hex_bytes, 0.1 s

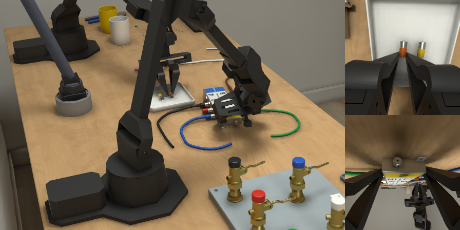R 112 713 1345, -29 70 65, -91 0 -41, 66. L -48 714 1519, 8 97 -22, -96 2 -27, 10. Camera 731, -2 46 89, 100 5 0

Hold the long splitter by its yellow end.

8008008008008008000007FC8047FE800800800E8B
